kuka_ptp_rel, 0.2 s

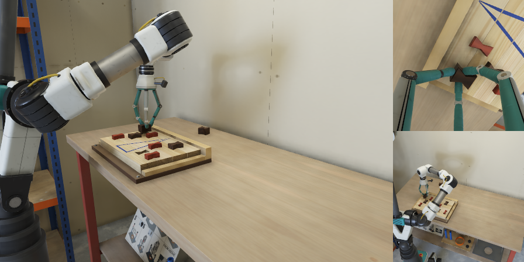R joints 135 29 -116 97 -58 82 68, 515 -43 929, -7 0 -100, -98 16 7, 17, tips 0 -14 199, 13 8 199, -14 8 199. Torso joints 199. Base. Camera -182 -1017 1215, 69 68 -26, 70 -71 -2

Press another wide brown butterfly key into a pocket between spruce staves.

PTP_REL {A1 -0.41, A2 -0.05, A3 0.29, A4 0.05, A5 0.30, A6 -0.36, A7 0.14}
GRIP(2.6)
